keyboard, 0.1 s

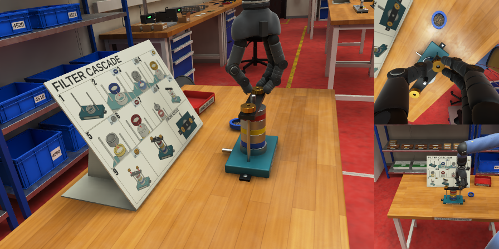R 145 245 746, 0 100 1, 98 0 22, 19, tips 0 -20 175, 15 19 177, -15 24 178. Base. Camera 1254, -4 41 91, 100 9 0

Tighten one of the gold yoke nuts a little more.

> z3 thumb 0 -1 0 index 0 1 0 middle 0 2 0
